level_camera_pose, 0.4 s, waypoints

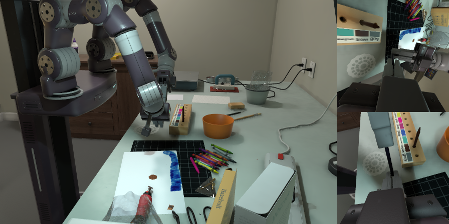R -36 376 922, 9 70 71, 99 0 -13, 7. L -27 321 985, -9 70 -71, -9 -71 -70, 7. Base. Camera 442, 0 34 94, 100 1 0
R491594481509570571599500487007 L493580496491570429491429430007 B500500500

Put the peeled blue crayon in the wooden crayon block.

R491594480509570571599500487025 L493580496490570429490429431007
